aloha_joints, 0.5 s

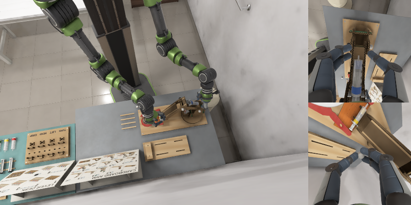R joints -24 17 83 -16 -76 -87, 610 42 989, 18 53 -83, -54 76 37, 4, tips 0 -11 145, 12 10 147, -12 12 145. L joints 14 18 91 19 -73 152, 625 323 1026, 0 0 -100, 97 -25 0, 38, tips 0 28 145, 12 -26 146, -12 -27 146. Torso joints 780. Base. Camera 879 -124 2096, -34 15 -93, 43 90 -1
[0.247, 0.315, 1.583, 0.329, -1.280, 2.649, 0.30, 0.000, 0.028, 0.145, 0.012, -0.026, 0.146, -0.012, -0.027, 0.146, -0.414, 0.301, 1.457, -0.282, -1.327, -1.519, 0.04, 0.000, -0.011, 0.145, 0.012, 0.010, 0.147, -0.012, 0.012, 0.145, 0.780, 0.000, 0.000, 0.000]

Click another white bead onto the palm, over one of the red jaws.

[0.248, 0.315, 1.583, 0.329, -1.280, 2.649, 0.30, 0.000, 0.028, 0.145, 0.012, -0.027, 0.147, -0.012, -0.027, 0.146, -0.471, 0.335, 1.348, -0.430, -1.189, -2.024, 0.00, 0.000, -0.003, 0.142, 0.012, 0.002, 0.144, -0.012, 0.006, 0.143, 0.780, 0.000, 0.000, 0.000]
